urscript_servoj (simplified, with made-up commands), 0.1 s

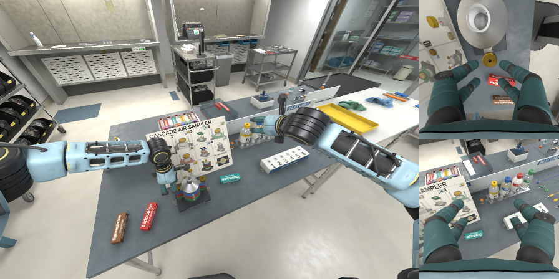R joints 53 66 -44 131 38 -80 150, 544 -260 380, 81 -7 -58, -9 -100 0, 83, tips 19 -50 131, 19 49 131, -19 49 131, -19 -49 131. L joints 94 34 -115 100 89 -67 71, 459 123 147, 0 0 -100, -100 -10 0, 33, tips 19 24 131, 19 -25 131, -19 -24 131, -19 24 131. Torso joints 841. Base. Camera 137 -9 698, 73 -7 -68, -10 -100 0
right: servoj([0.9217, 1.1451, -0.7665, 2.2890, 0.6661, -1.4032, 2.6199])
right: rq_move(67)
right: set_thumb([0.019, -0.050, 0.131])
right: set_index([0.019, 0.049, 0.131])
right: set_middle([-0.019, 0.049, 0.131])
right: set_ring([-0.019, -0.049, 0.131])
left: servoj([1.6449, 0.5917, -2.0016, 1.7431, 1.5602, -1.1716, 1.2383])
left: rq_move(179)
left: set_thumb([0.019, 0.024, 0.131])
left: set_index([0.019, -0.025, 0.131])
left: set_middle([-0.019, -0.024, 0.131])
left: set_ring([-0.019, 0.024, 0.131])
set_torso([0.841])
set_base([0.000, 0.000, 0.0000])

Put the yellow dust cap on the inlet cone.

right: set_thumb([0.019, -0.049, 0.131])
left: servoj([1.6497, 0.5945, -1.9980, 1.7456, 1.5650, -1.1783, 1.2358])
left: rq_move(180)
left: set_thumb([0.019, 0.025, 0.131])
set_base([0.000, 0.000, 0.0001])
